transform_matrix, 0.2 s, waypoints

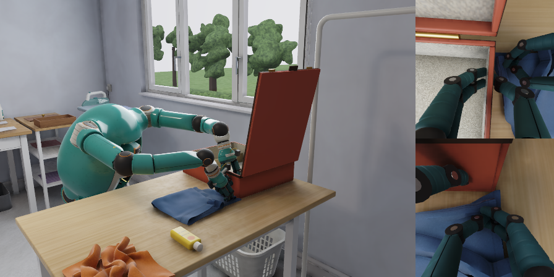R 689 -75 19, 22 46 -86, 91 -42 1, 0, tips 0 2 142, 12 0 145, -12 -1 141. L 692 -6 67, 33 -16 -93, -47 -88 -1, 0, tips 0 15 145, 12 -2 145, -12 -2 145. Base. Camera 1175 -1347 624, -40 88 -25, 91 41 -1
right matrix: 0.356 0.908 0.220 0.689 0.783 -0.418 0.461 -0.075 0.510 0.008 -0.860 0.019; gripper: 0.000; thumb: 0.000 0.002 0.142; index: 0.012 0.000 0.145; middle: -0.012 -0.001 0.141
left matrix: 0.820 -0.467 0.332 0.692 -0.438 -0.884 -0.162 -0.006 0.370 -0.012 -0.929 0.067; gripper: 0.000; thumb: 0.000 0.015 0.145; index: 0.012 -0.002 0.145; middle: -0.012 -0.002 0.145
base: 0.000 0.000 0.000

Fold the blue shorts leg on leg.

right matrix: 0.363 0.909 0.203 0.685 0.788 -0.416 0.453 -0.076 0.496 -0.005 -0.868 0.002; thumb: 0.000 0.022 0.128; index: 0.012 -0.018 0.134; middle: -0.012 -0.014 0.136
left matrix: 0.823 -0.461 0.333 0.695 -0.434 -0.887 -0.155 0.003 0.367 -0.018 -0.930 0.067; thumb: 0.000 -0.013 0.130; index: 0.012 0.013 0.136; middle: -0.012 0.016 0.135
